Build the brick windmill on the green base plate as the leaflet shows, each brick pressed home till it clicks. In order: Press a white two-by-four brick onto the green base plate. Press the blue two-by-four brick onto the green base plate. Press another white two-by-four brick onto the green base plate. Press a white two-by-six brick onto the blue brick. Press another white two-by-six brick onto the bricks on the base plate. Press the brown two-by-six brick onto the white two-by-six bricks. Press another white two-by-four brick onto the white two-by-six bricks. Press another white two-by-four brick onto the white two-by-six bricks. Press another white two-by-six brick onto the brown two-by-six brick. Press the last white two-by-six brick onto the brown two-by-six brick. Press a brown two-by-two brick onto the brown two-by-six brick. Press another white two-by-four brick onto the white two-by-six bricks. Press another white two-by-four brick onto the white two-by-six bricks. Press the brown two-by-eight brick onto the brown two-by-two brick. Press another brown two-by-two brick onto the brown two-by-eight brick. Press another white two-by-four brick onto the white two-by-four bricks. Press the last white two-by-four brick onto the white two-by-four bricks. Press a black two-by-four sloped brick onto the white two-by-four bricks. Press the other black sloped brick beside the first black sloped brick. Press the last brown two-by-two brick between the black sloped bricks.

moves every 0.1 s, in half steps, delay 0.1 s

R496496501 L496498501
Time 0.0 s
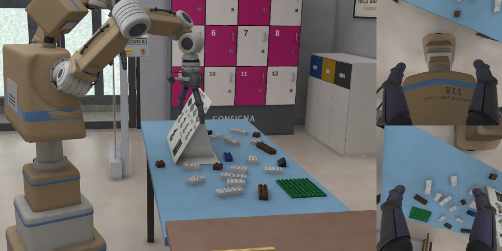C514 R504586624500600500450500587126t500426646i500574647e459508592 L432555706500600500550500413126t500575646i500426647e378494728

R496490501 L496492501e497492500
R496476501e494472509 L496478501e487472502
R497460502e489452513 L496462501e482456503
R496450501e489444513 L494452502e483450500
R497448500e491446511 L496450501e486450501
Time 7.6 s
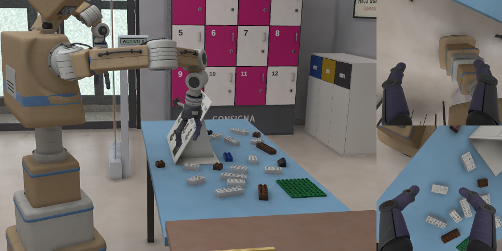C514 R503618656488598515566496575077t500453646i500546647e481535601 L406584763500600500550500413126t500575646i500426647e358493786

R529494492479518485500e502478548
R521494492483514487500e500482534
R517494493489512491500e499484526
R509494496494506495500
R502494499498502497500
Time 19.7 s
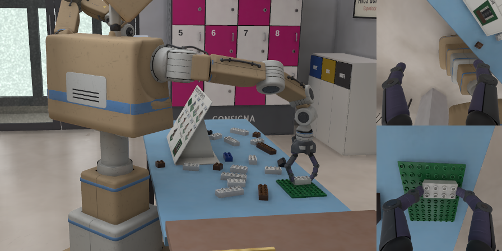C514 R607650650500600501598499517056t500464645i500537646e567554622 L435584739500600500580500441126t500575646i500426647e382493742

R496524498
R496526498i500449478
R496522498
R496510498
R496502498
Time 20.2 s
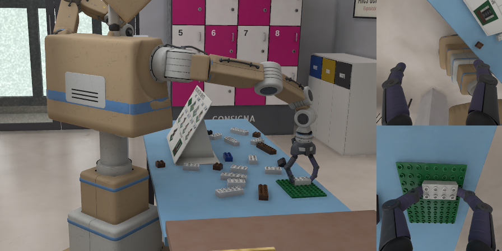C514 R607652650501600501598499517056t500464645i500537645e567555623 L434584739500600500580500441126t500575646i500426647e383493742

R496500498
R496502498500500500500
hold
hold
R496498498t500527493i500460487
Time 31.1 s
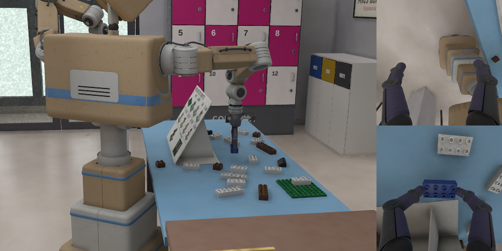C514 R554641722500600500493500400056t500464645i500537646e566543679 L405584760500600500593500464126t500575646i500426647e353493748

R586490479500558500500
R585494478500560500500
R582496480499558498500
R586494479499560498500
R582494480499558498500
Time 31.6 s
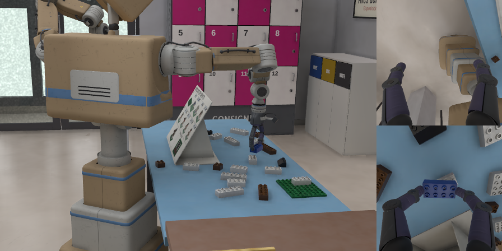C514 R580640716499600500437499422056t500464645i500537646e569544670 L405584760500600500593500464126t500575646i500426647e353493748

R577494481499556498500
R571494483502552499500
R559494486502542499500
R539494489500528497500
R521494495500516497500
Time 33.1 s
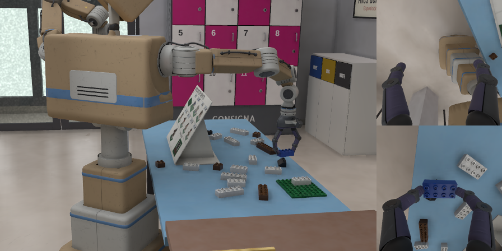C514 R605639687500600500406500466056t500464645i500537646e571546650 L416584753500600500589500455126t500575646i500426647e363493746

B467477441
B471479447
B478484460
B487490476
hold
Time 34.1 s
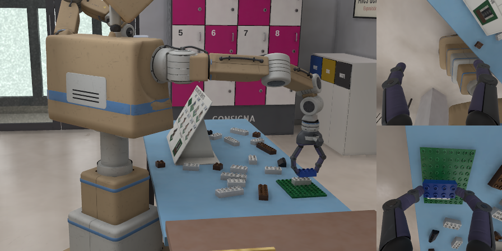C514 R609639641500600500402500483056t500464645i500537646e569546611 L435584738500600500580500440126t500575646i500426647e382493741

R497530502498500501500
R497534502 L497500502
R496528501
R496520501
R497512502
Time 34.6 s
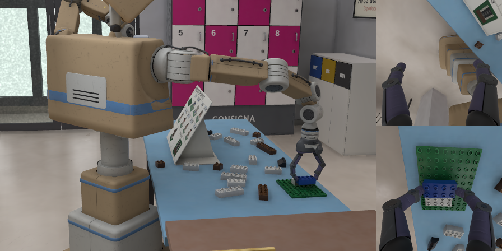C514 R609647641499600499402499483056t500464645i500537646e569552615 L435584738500600500580500441126t500575646i500426647e382493741

R497504502
R497500500
hold
hold
hold
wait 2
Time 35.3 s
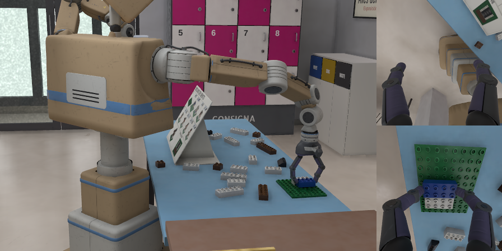C514 R609649642499600499402499483056t500464645i500537646e568553616 L435584738500600500580500441126t500575646i500426647e382493741

R494494499
hold
hold
R496496498
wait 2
R497498502
R496498505500502500500
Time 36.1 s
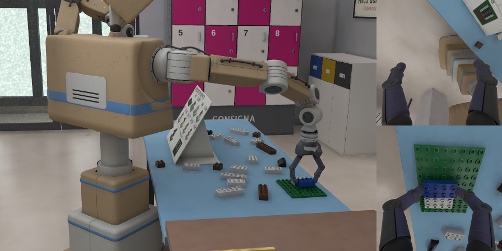C514 R609649642499600499402499483056t500464645i500537646e568553616 L435584738500600500580500441126t500575646i500426647e382493741

R497500502
R496502501
R496506498
R496508498
R496512498
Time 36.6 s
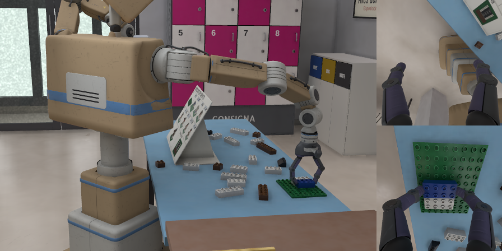C514 R609650642499600499401499483056t500464645i500537646e568554617 L435584738500600500580500441126t500575646i500426647e382493741

R496518498
R496522498
R496526498
Rt500535488i500448478
hold
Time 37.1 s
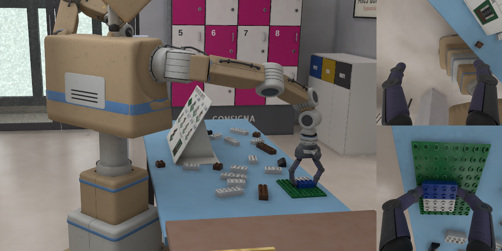C514 R609652643500600500401500484056t500464645i500537645e567556619 L434584739501600500580500441126t500575646i500426647e382493741

R496510498
R495500496
R496500498
hold
hold
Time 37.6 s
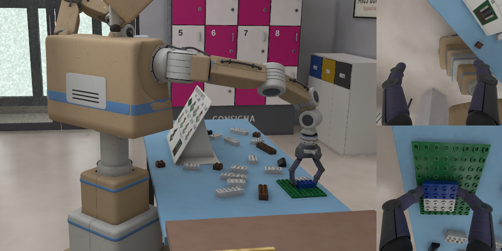C514 R609651643499600499401499484056t500464645i500537646e568555618 L435584739500600500580500441126t500575646i500426647e382493741

hold
R496498498t500527492i500459486
R496496498t500509498i500485498
R496492498t500499500i500501500
R496488498t500497500i500503500
R496486498t500496500i500504500
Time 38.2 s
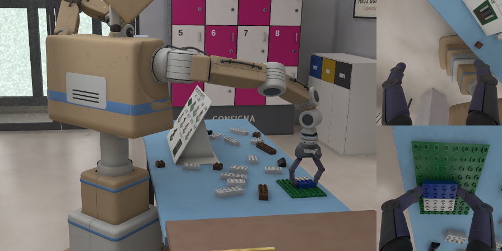C514 R609651642499600499401499483060t500462645i500539646e568554618 L435584739500600500580500441126t500575646i500426647e382493741

R496486498t500490500i500509500
R497488500502500499500t500491501i500507501
R494486499502498499500t500495501i500504501
R493466497502486499500i500501500
R494448495500474500500
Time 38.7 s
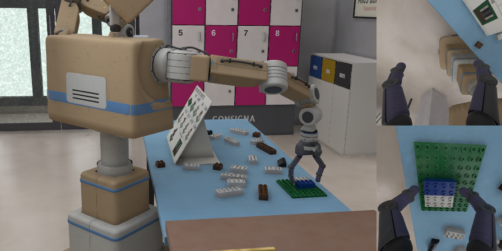C514 R609646642500600500402500479078t500453646i500547647e569551613 L435584739500600500580500441126t500575646i500426647e382493741

R490454493500470500500
R487470492500474500500
R491484494500486500500
hold
hold
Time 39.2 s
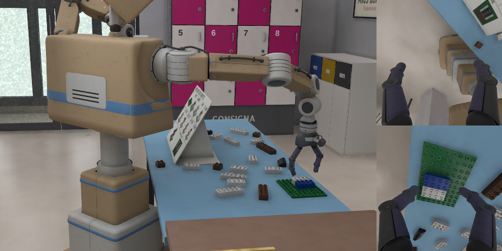C514 R608640641500600500407500462077t500453646i500547646e570546609 L435584738500600500580500441126t500575646i500426647e382493741

R497496500
B504504502
B512511506
B521519510
B529526514
B535532517
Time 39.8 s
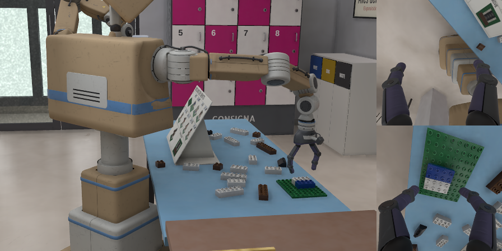C514 R607640653500600501408500460077t500453646i500547646e569546625 L432583747500600500582500442126t500575646i500426647e378493751

B537535519
B540538521
B539536520
B537534518
B534531517
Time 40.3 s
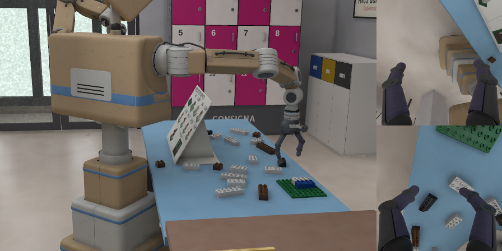C514 R602639690500600500411500454077t500453646i500547646e567546655 L422584772500600500585500448126t500575646i500426647e369493769

B526525514
B518517510
B510509505
B505504502
B508505504
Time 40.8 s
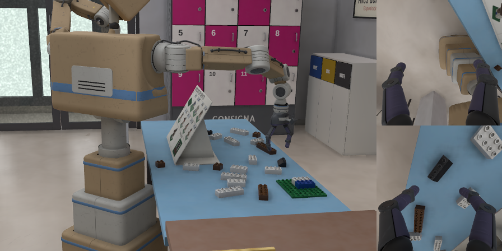C514 R598639715500600500413500450077t500453646i500547646e565546677 L413584788501600500588500452126t500575646i500426647e361493783

B515510507
B523516511
B530520514
B535524517
B538526518
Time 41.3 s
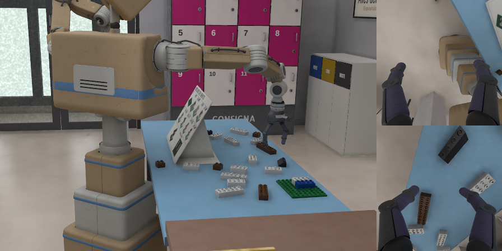C514 R596639735500600500415500447077t500453646i500547646e563546701 L409584802500600500589500455126t500575646i500426647e355493797

B541528519
B540527519
B538526518
B534524517
B530521515
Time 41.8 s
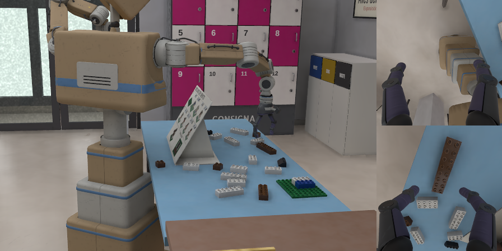C514 R590640769500600500419500442077t500453646i500547646e561546728 L399584823500600500592500461126t500575646i500426647e347493813

B524516511
B515510507
B507505504
hold
hold
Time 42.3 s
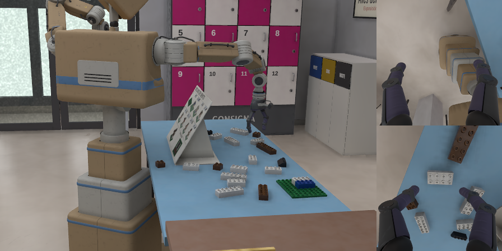C514 R586639788500600500421500439077t500453646i500547646e558546746 L393584835500600500593500464126t500575646i500426647e341493823

hold
hold
hold
hold
hold
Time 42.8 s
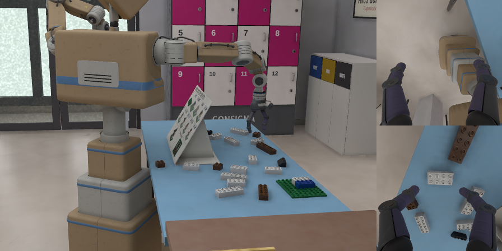C514 R586640787500600500421500439077t500453646i500547646e558546747 L393584835500600500593500464126t500575646i500426647e342493823

hold
hold
R500522493
R502546489
R500550490
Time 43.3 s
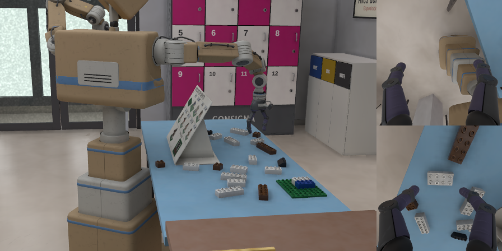C514 R586642787500600500421500439077t500453646i500547646e558547747 L393584835500600500593500464126t500575646i500426647e342493823

R496540495
R496524498
R497510500
R497502500
hold
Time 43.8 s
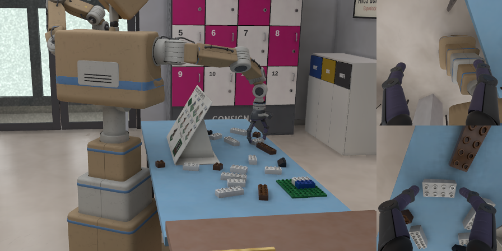C514 R586652786500600500421500439077t500453646i500547646e556553749 L393584835500600500593500464126t500575646i500426647e342493823

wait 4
R497496500
hold
hold
hold
Rt500505500i500495500
hold
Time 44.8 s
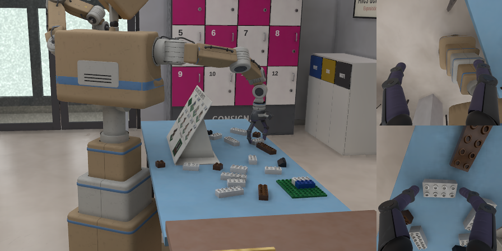C514 R586652786500600500421500439076t500454646i500546646e556553749 L393584835500600500593500464126t500575646i500426647e342493823

Ri500495500
Rt500504500i500495500
Rt500504500i500495500
Rt500505500i500495500
Rt500505500i500495500
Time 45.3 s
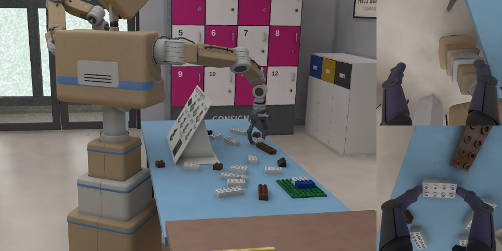C514 R587652786500600500421500439061t500462646i500539647e556553749 L393584835500600500593500464126t500575646i500426647e342493823

Rt500505499i500492499
Rt500519496i500472493
Rt500531490i500455483
R496488498t500535488i500450479
R498472497t500537487i500449478
R503452490500508500500
R512438479500520500500
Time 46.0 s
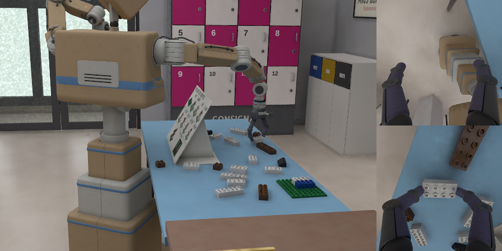C514 R587648786500600500420500439056t500464645i500537646e557552748 L393584835500600500593500464126t500575646i500426647e342493823

R517444473500526500500
R519464471500528500500
R513484481498520501500
R503492490498510501500
R498496497
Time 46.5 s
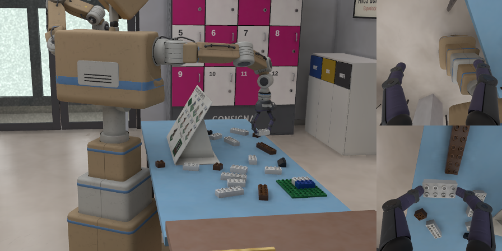C514 R591639780499600500410500457056t500464645i500537646e559546742 L393584835500600500593500464126t500575646i500426647e342493823

hold
hold
B497498499
B490493495
B479487490
R500496493502500499500 B468480486
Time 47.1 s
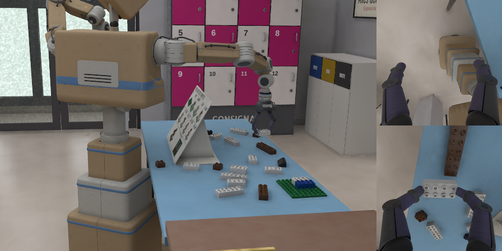C514 R592639776500600500409500458056t500464645i500537646e560546735 L395584832500600500593500463126t500575646i500426647e344493819

R499496491 B460475483
B454471479
B451469478
B452470478
B455472480
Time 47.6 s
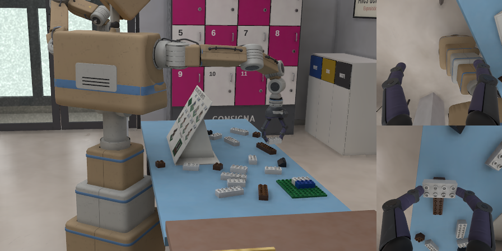C514 R599639735500600501406500465056t500464645i500537646e564546696 L406583806500600501590500457126t500575646i500426647e355493796

B460475482
B470481486
B480487491
B490493495
B494495497
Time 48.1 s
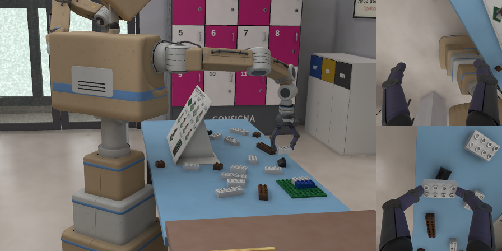C514 R602639706500600500405500470056t500464645i500537646e565546673 L413584787500600500588500452126t500575646i500426647e361493783

B489491494
B479483490
B471476487
B465470484
B460467481
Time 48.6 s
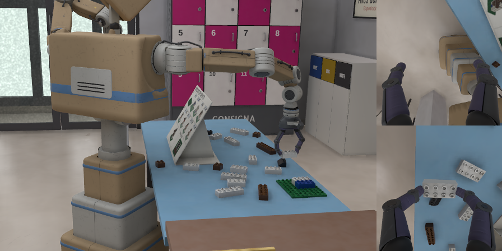C514 R604639691500600500404500473056t500464645i500537646e567546658 L418584777500600500586500450126t500575646i500426647e365493773

B458465479
B458465480
B462468482
B466472483
B472477486
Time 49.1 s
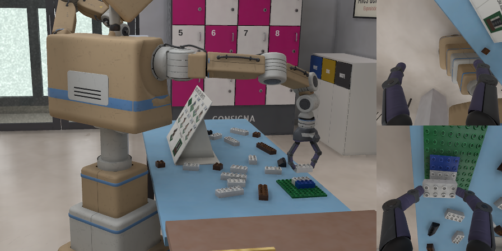C514 R609639650500600501402500480056t500464645i500537646e569546620 L429583749500600500582500443126t500575646i500426647e376493750

B480483490
B490492495
hold
hold
hold
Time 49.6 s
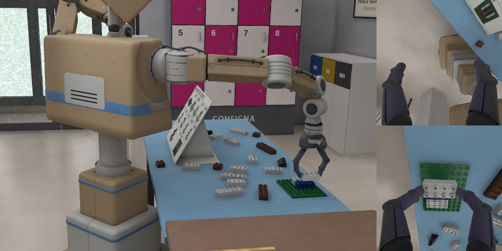C514 R610639633500600500401500483056t500464645i500537646e569546605 L433584738500600500581500441126t500575646i500426647e380493741

hold
hold
hold
hold
R497498500
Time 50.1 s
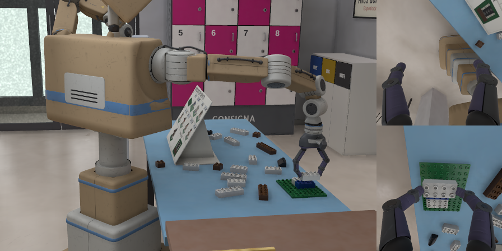C514 R610639633500600500401500483056t500464645i500537646e569546605 L433584738500600500581500441126t500575646i500426647e380493740

R500512503
R502528506
R501532504
R498528501
R497520502
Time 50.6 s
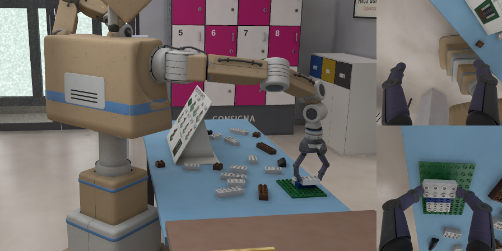C514 R610645634500600500402500483056t500464645i500537646e568551609 L433584738500600500581500441126t500575646i500426647e380493740

R497512502
R497504502
R496500501
hold
hold
